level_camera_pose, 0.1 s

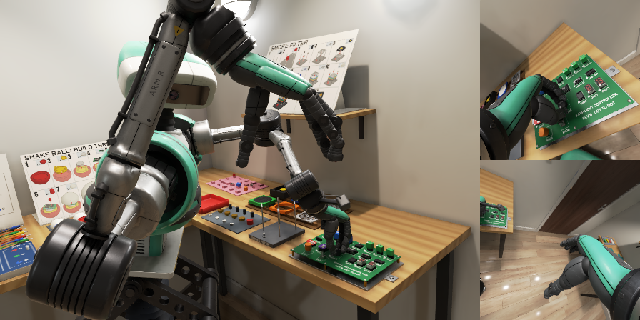R 53 101 471, 0 100 -1, 100 0 6, 96, tips 15 -12 123, 21 106 124, 4 106 125, -13 107 122, -28 104 102. L 213 444 860, 0 100 0, -78 0 -63, 12, tips 15 -32 124, 24 -59 125, 5 -60 125, -10 -42 58, -22 -41 52. Base. Camera 486, -2 21 98, 100 9 0
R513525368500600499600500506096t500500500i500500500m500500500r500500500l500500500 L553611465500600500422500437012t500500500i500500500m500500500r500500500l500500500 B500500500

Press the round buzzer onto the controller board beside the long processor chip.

R514525368500600499600500506096 L553614465500600501422500437000t503471488i497513495m500516492r500500499l500500498
